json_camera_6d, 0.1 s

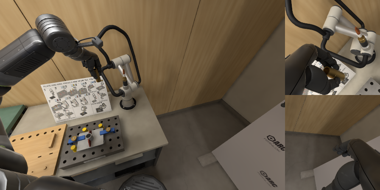R 486 72 320, 0 72 70, 37 -65 67, 96, tips 15 -12 123, 21 106 124, 4 106 125, -13 107 122, -28 104 102. L -220 -98 493, 0 72 69, -2 69 -72, 14, tips 15 -31 124, 24 -59 126, 6 -60 125, -10 -43 56, -22 -42 51. Base. Head 12 44. Camera 710, 0 -72 -70
{"right": {"position": [0.486, 0.072, 0.320], "rotation": [-0.928, -0.259, 0.268, 0.373, -0.646, 0.667], "gripper": 0.096, "thumb": [0.015, -0.012, 0.123], "index": [0.021, 0.106, 0.124], "middle": [0.004, 0.106, 0.125], "ring": [-0.013, 0.107, 0.122], "little": [-0.028, 0.104, 0.102]}, "left": {"position": [-0.220, -0.098, 0.493], "rotation": [1.000, 0.014, -0.016, -0.021, 0.689, -0.724], "gripper": 0.014, "thumb": [0.015, -0.031, 0.124], "index": [0.024, -0.059, 0.126], "middle": [0.006, -0.060, 0.125], "ring": [-0.010, -0.043, 0.056], "little": [-0.022, -0.042, 0.051]}, "base": [0.000, 0.000, 0.000], "head": [0.209, 0.767]}

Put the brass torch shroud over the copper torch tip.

{"right": {"position": [0.486, 0.073, 0.320], "rotation": [-0.928, -0.260, 0.267, 0.372, -0.645, 0.667], "gripper": 0.096, "thumb": [0.015, -0.012, 0.123], "index": [0.021, 0.106, 0.124], "middle": [0.004, 0.106, 0.125], "ring": [-0.013, 0.107, 0.122], "little": [-0.028, 0.104, 0.102]}, "left": {"position": [-0.172, -0.149, 0.503], "rotation": [0.998, 0.039, -0.040, -0.056, 0.695, -0.717], "gripper": 0.000, "thumb": [0.019, -0.053, 0.116], "index": [0.022, -0.048, 0.122], "middle": [0.006, -0.051, 0.121], "ring": [-0.010, -0.043, 0.056], "little": [-0.021, -0.042, 0.051]}, "base": [0.000, 0.000, 0.000], "head": [0.209, 0.767]}
